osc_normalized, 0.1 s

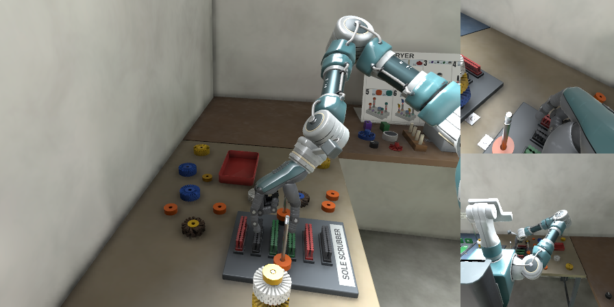R 480 36 102, -5 36 -93, 99 14 0, 38, tips 16 10 125, 16 81 126, 6 44 68, -10 42 59, -22 41 54. Base. Camera 501 574 538, 12 -88 -45, -99 -14 1

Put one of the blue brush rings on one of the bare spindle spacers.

[0.045, -0.080, 0.097, 0.001, 0.001, 0.087, -0.18, 0.002, -0.011, 0.001, 0.000, 0.018, 0.000, 0.000, -0.003, 0.011, 0.000, 0.000, 0.000, 0.000, 0.000, 0.000, 0.000, 0.000, 0.000]
